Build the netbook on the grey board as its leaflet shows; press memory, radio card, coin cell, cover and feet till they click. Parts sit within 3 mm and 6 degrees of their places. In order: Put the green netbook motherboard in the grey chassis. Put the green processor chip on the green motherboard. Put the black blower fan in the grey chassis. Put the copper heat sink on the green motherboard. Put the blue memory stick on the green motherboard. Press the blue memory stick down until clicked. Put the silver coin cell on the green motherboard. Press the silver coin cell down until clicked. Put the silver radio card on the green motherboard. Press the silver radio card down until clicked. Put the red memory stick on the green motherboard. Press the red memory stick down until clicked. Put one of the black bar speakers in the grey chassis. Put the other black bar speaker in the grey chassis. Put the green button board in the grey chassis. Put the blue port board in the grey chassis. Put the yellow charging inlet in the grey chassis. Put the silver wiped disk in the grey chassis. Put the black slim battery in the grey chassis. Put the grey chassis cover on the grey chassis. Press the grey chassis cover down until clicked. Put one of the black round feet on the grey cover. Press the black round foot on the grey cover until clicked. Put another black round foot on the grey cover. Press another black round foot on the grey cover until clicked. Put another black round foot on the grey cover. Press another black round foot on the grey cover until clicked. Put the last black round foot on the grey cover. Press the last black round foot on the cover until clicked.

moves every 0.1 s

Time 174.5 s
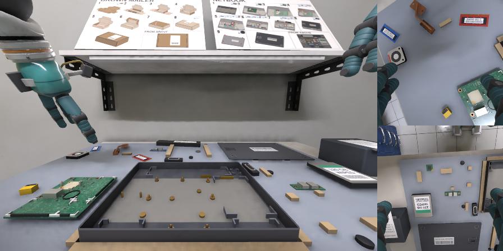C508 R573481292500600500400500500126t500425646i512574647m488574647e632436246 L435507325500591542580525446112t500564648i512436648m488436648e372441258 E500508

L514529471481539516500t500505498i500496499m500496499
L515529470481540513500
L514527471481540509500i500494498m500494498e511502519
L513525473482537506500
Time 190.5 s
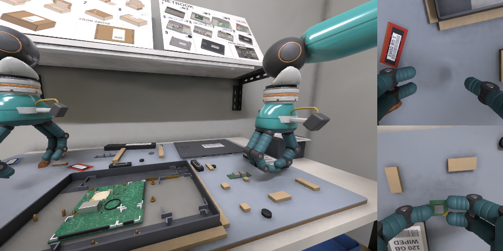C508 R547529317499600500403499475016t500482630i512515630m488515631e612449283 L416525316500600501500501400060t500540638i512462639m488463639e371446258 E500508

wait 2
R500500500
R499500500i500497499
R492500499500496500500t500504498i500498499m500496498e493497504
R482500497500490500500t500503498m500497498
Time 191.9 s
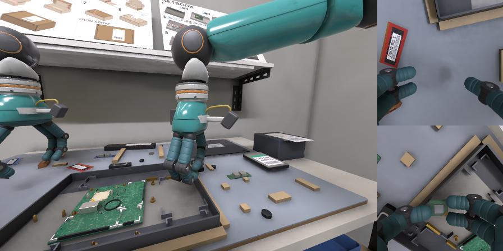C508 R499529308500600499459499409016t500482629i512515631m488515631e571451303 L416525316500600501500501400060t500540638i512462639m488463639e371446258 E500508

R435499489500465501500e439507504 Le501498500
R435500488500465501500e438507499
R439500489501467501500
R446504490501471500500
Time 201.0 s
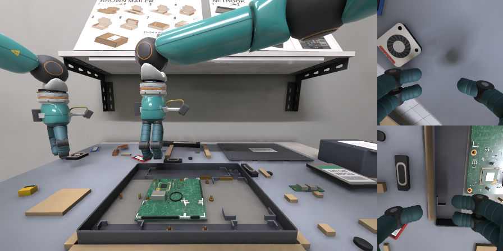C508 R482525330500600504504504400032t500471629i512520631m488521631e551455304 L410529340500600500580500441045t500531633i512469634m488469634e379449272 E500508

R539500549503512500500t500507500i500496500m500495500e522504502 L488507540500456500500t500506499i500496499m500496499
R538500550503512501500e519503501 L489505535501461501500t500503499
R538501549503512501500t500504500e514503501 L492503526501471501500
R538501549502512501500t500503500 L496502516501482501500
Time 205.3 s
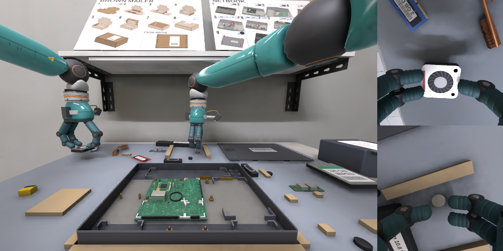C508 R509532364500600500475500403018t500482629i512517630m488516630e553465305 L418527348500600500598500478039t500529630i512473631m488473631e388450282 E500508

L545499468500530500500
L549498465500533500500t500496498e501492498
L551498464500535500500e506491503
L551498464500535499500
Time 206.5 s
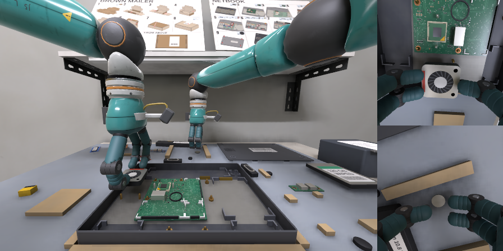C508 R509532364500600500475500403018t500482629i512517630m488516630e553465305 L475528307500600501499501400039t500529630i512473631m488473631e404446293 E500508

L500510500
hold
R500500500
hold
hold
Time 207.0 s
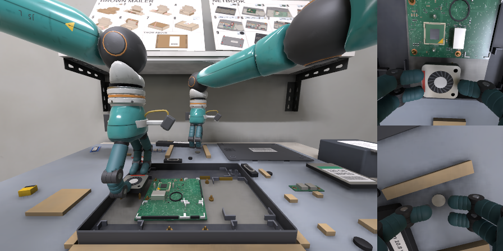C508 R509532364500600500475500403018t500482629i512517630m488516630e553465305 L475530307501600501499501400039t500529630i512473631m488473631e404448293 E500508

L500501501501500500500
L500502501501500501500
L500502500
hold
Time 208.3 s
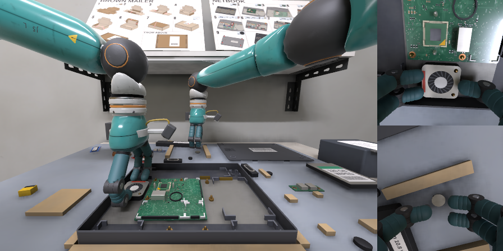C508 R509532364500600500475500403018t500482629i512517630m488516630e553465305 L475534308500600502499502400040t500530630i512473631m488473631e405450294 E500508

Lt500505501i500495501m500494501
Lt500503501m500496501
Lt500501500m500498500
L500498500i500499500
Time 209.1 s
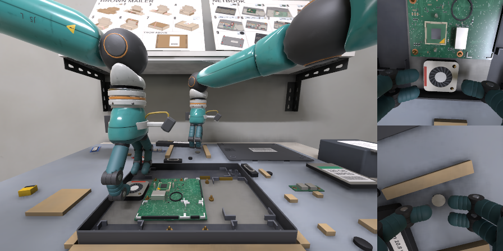C508 R509532364500600500475500403018t500482629i512517630m488516630e553465305 L475530308500600502499502400049t500534630i512468632m488468631e405448294 E500508

L500491500
L500497500
hold
L500500500
hold
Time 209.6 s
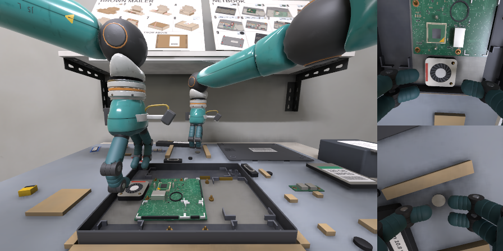C508 R509532364500600500475500403018t500482629i512517630m488516630e553465305 L475528308500600502499502400049t500534630i512468632m488468631e404446293 E500508

Le497506500
Le495517501
Le493523501
Le494526501
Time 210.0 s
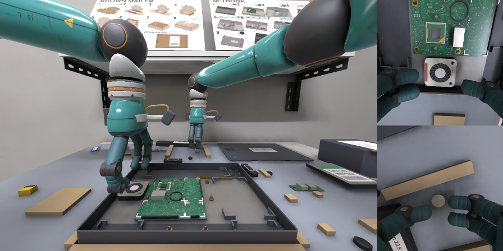C508 R509532364500600500475500403018t500482629i512517630m488516630e553465305 L475528307500600502499502400049t500534630i512468632m488468631e403452293 E500508

L500500500501501500500e494525500
Le496520500
hold
hold
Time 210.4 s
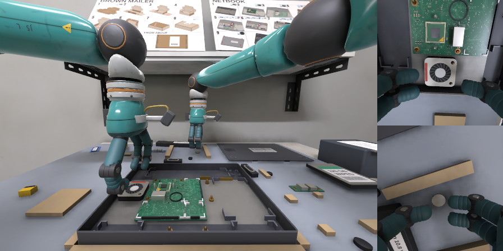C508 R509532364500600500475500403018t500482629i512517630m488516630e553465304 L475528307500600502499502400049t500534630i512468632m488468631e401460293 E500508

hold
hold
L496500506500494500500t500493499i500507499m500507499
L490500514500486500500t500488499i500512499m500512499
L481500525500474500500
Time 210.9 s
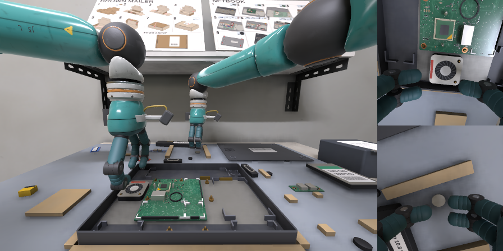C508 R509532364500600500475500403018t500482629i512517630m488516630e553465304 L473528310500600502508502400038t500528629i512473631m488473631e400460293 E500508

L474500536500464499500t500495500i500505500m500505500
L468501543500456499500i500503500m500503500
L464501547500452499500m500501500
L463500549500450500500t500501500i500501500m500501500
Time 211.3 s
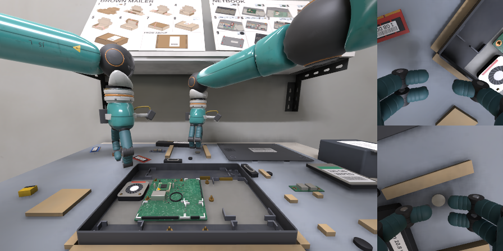C508 R509532364500600500475500403018t500482629i512517630m488516630e553465304 L460528328500600501565501424027t500523630i512479631m488479630e395461290 E500508

L464500549500450500500t500499499i500503499m500503499
L465501549500451500500t500498500i500500499m500501500e505501504
L465501549501452500500i500499500e509499506
L467500546501454500500i500499500m500499500
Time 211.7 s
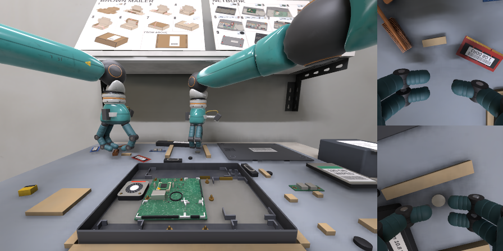C508 R509532364500600500475500403018t500482629i512517630m488516630e553465305 L444529349500600500599500487024t500522629i512480630m488481630e397461291 E500508

L470499541501459500500
L478500530501469500500m500499500
L487499519501481500500
L494500509501491501500
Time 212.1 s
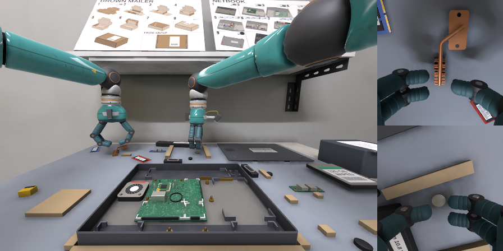C508 R509533364500600500475500403018t500482629i512517630m488516630e553465304 L435529362500600500594500534025t500521630i512480630m488480630e402463294 E500508

L498500503
hold
L501500500500501500500
hold
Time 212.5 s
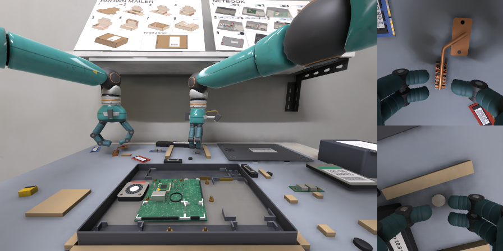C508 R509533364500600500475500403018t500482629i512517630m488516630e553465304 L434529363500600501593500536025t500521630i512480630m488480630e403463294 E500508

hold
L500507500500499500500
L500513499
L500515499
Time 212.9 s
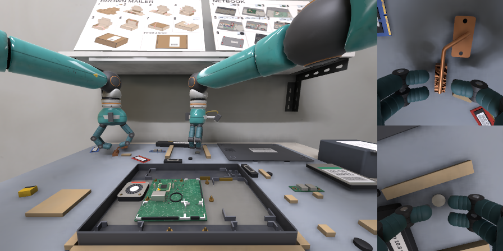C508 R509533364500600500475500403018t500482629i512517630m488516630e553465304 L434532363500600501593500536025t500521630i512480630m488480630e403464294 E500508

L500513500
L500508500
hold
hold
L500500500t500496500i500504500m500504500
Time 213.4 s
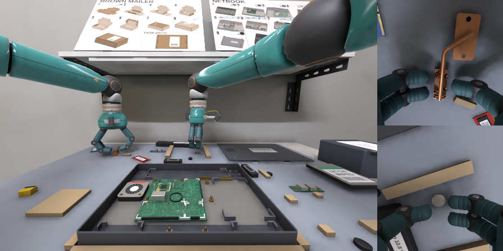C508 R509533364500600500475500403018t500482629i512517630m488516630e553465304 L434535362500600501593500536024t500521630i512480630m488480630e403466295 E500508

Lt500495500
Li500505500m500505500
Lt500497500i500505500m500505500
Lt500497500i500505500m500505500
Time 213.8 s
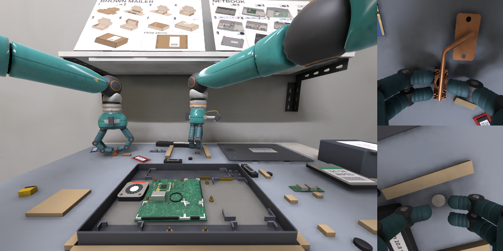C508 R509533364500600500475500403018t500482629i512517630m488516630e553465304 L434535362500600501593500536014t500516630i512485630m488485630e403466295 E500508

Lt500497500i500505500m500505500
Lt500497500i500505500m500505500
Lt500501499i500500501m500500501
Lt500499498i500501499m500501499
Lt500497497i500502498m500502498
Lt500495498i500503498m500503498
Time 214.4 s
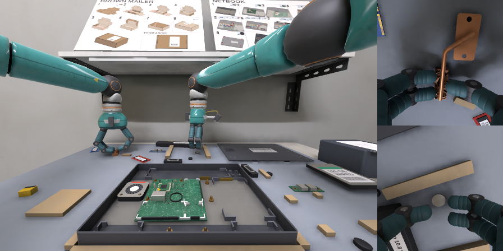C508 R509533364500600500475500403018t500482629i512517630m488516630e553465304 L434535362500600501593500536010t500515629i512488631m488488631e403466295 E500508

L500497500
L500494500t500495498i500504498m500504498
L500487500t500496499i500504499m500504499
L500483500t500497499
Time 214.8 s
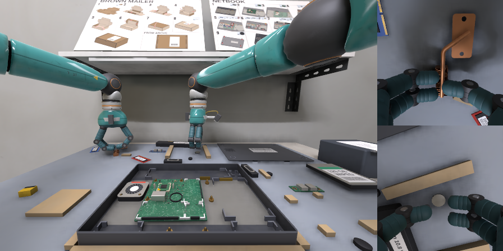C508 R509533364500600500475500403018t500482629i512517630m488516630e553465304 L434532362500600501593500536002t500510627i512491629m488491629e403465294 E500508

L500483500i500503500m500503500
L500488500t500498502i500503502m500503502
L500493500t500498503i500503502m500503502
Lt500497502
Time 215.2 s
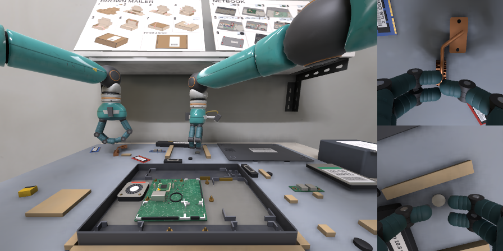C508 R509533364500600500475500403018t500482629i512517630m488516630e553465304 L434527363500600501593500536000t500508629i512495630m488495630e402462294 E500508

Lt500499500i500501500m500501500
L500500500t500498498i500503498m500503498
Lt500500499i500500499m500500499
Lt500507500i500493500m500493500
Lt500513502i500486501m500486501
Lt500514501i500485500m500485500
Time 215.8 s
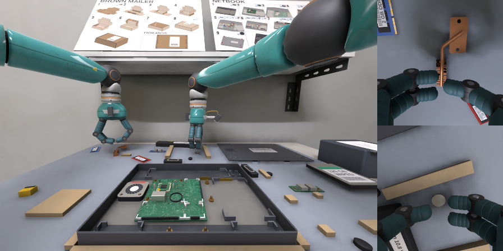C508 R509533364500600500475500403018t500482629i512517630m488516630e553465304 L434527363500600501593500536010t500515630i512488631m488488631e402462294 E500508

Li500489500m500489500
hold
hold
hold
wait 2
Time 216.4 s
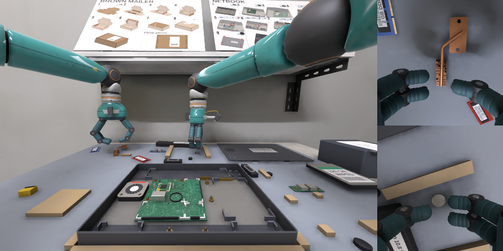C508 R509533364500600500475500403018t500482629i512517630m488516630e553465304 L434527363500600501593500536025t500522630i512479630m488479630e402462294 E500508

hold
L500504500500499500500
L501509500500497500500
L501516500499495500500
L501518500499495500500
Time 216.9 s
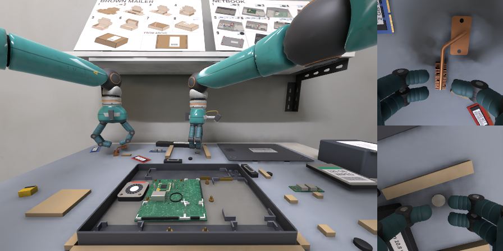C508 R509533364500600500475500403018t500482629i512517630m488516630e553465304 L435531362500600500592500540025t500522630i512479630m488479630e403464295 E500508

L500516500
L500510501
L500505501
hold
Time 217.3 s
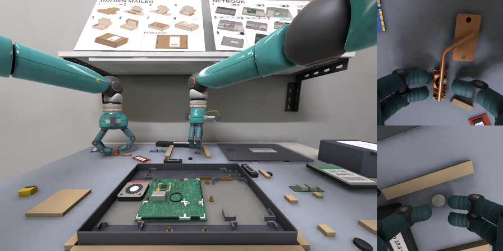C508 R509533364500600500475500403018t500482629i512517630m488516630e553465304 L435535363500600500591500542025t500522630i512479630m488479630e404467295 E500508

hold
Lt500494500i500504500m500504500
Lt500493500i500505500m500505500
Li500505500m500505500
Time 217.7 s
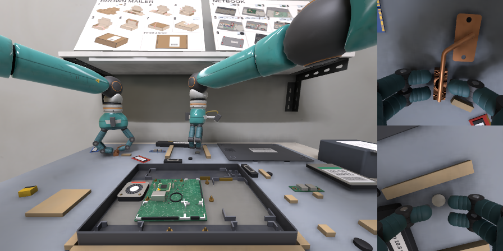C508 R509533364500600500475500403018t500482629i512517630m488516630e553465304 L435536363500600500591500542017t500517630i512483630m488483630e404467295 E500508

Li500505500m500505500
Lt500498500i500505500m500505500
Lt500498500i500505500m500505500
Lt500497500i500505500m500505500
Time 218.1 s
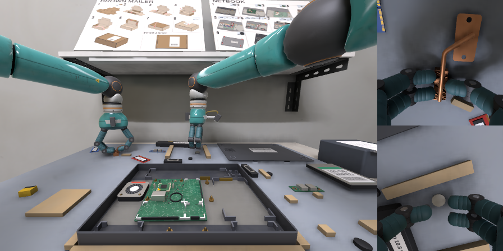C508 R509533364500600500475500403018t500482629i512517630m488516630e553465304 L435535363500600500591500542010t500515630i512487631m488487631e404467295 E500508

Lt500500499i500501500m500501500
Lt500498497i500502498m500502498
hold
L500500500t500495497i500503498m500503498
L500497500t500495498i500504499m500504499
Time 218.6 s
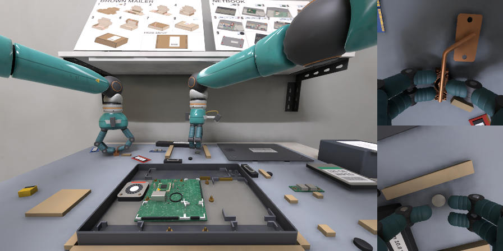C508 R509533364500600500475500403018t500482629i512517630m488516630e553465304 L435535363500600500591500542010t500515629i512488630m488488630e404467295 E500508

L500493499
L500487500t500494497i500505498m500505498
L500482500
L500483500
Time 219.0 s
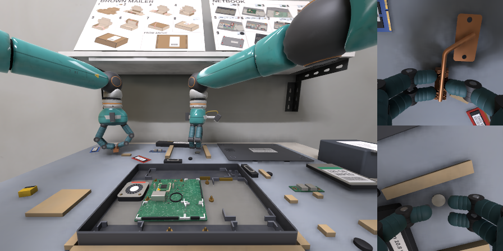C508 R509533364500600500475500403018t500482629i512517630m488516630e553465304 L435530363500600500591500542010t500515630i512488631m488488631e403464295 E500508

L500488500
L500493500
hold
hold
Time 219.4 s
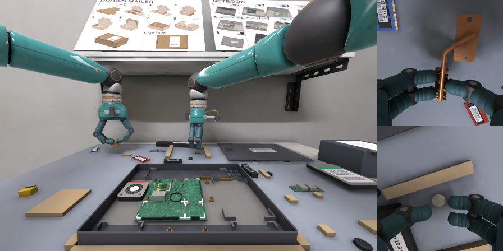C508 R509533364500600500475500403018t500482629i512517630m488516630e553465304 L435527363500600500591500542010t500515630i512488631m488488631e403463295 E500508

hold
L504500495500506500500t500495498
L510499489500514500500i500504498m500504498
L519499478500527500500t500496498
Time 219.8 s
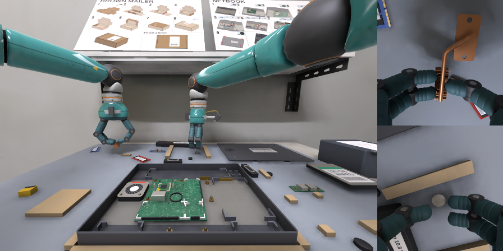C508 R509533364500600500475500403018t500482629i512517630m488516630e553465304 L438527359500600500596500529010t500515630i512488631m488488631e402462294 E500508

L527500469500538500500i500503498m500503498
L533501462500546500500
L536500460499550500500
L537500459499551500500e499495499
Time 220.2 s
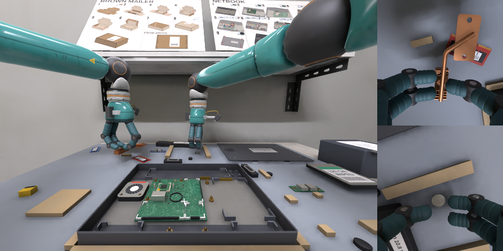C508 R509533364500600500475500403018t500482629i512517630m488516630e553465304 L452527343499600500592501461010t500515630i512488631m488488631e398462291 E500508

L536501459499551500500
L536501458499551500500
L536501459499551500500
L534500461499549499500
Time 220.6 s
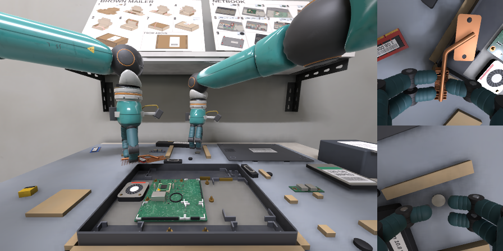C508 R509533364500600500475500403018t500482629i512517630m488516630e553465304 L467527325499600501540501408010t500515630i512488631m488488631e400461293 E500508

L531501466499543499500
L522504475499531500500m500502499
L513505486499518500500
L505504494499508500500
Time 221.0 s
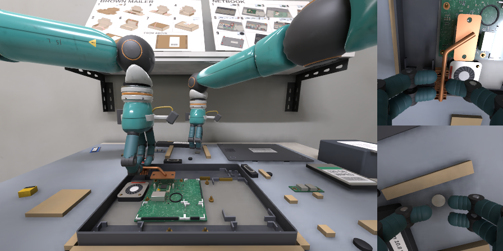C508 R509533364500600500475500403018t500482629i512517630m488516630e553465304 L476529316499600500501500400010t500515630i512488631m488488631e404463295 E500508

hold
L500500500
hold
L500500500
L500503500498500499500
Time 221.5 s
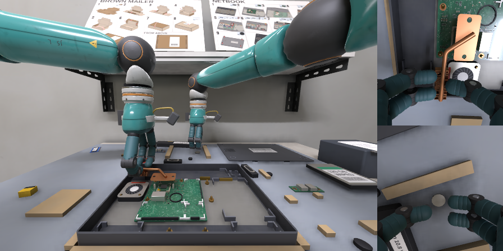C508 R509533364500600500475500403018t500482629i512517630m488516630e553465304 L476529316499600500500500400010t500515630i512488631m488488631e404463295 E500508

L500507501496500499500
L500509501497499499500e502502501
L500508500498499500500
L500504500
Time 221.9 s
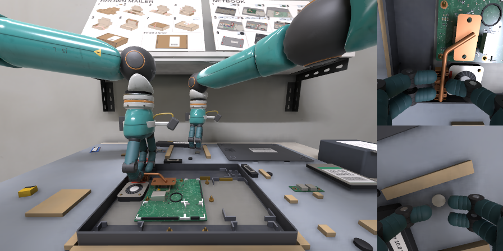C508 R509533364500600500475500403018t500482629i512517630m488516630e553465304 L476532316500600495501495400010t500515630i512488631m488488631e404464295 E500508

L500502500
hold
hold
hold
L500500499499501500500
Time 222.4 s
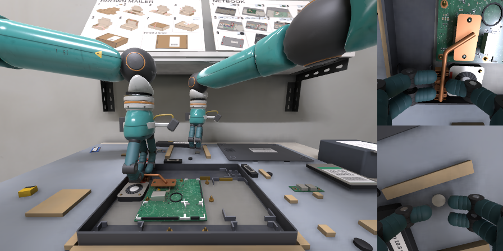C508 R509533364500600500475500403018t500482629i512517630m488516630e553465304 L476532316500600495501495400010t500515630i512488631m488488631e405465295 E500508

hold
hold
hold
L500502500
L500505501t500497498i500502499
